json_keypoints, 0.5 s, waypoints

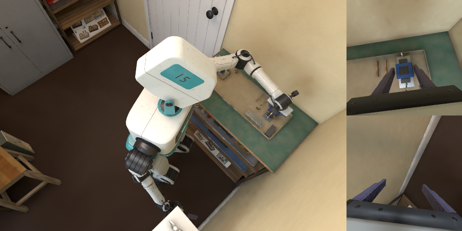R 344 -300 412, 62 14 -77, -78 11 -61, 128. L 552 419 857, 15 38 -92, 93 -37 0, 67. Base. Camera 257 -356 2038, -18 37 -91, 90 44 0
{"right": {"points": [269.6, -317.6, 503.9, 402.2, -308.3, 457.0, 286.4, -292.3, 366.3]}, "left": {"points": [534.9, 373.5, 967.1, 592.7, 402.6, 857.1, 512.2, 434.6, 857.4]}, "base": [0.0, 0.0, 0.000]}

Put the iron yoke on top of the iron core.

{"right": {"points": [269.8, -317.5, 503.9, 402.4, -308.2, 457.0, 286.6, -292.3, 366.3]}, "left": {"points": [535.8, 370.3, 1002.8, 593.6, 400.5, 893.2, 513.1, 432.4, 893.7]}, "base": [-0.2, 0.0, 0.000]}
